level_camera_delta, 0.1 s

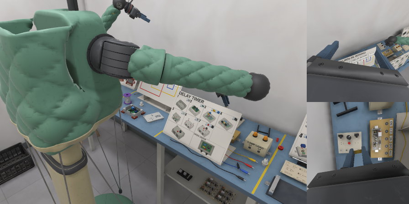R 487 678 1181, 37 90 -24, -56 1 -83, 23. L -51 183 1526, 83 51 25, 23 9 -97, 110. Base. Camera 840, 0 49 87, 100 1 0

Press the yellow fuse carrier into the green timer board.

R480449505500491500477 L500500500 B500500500
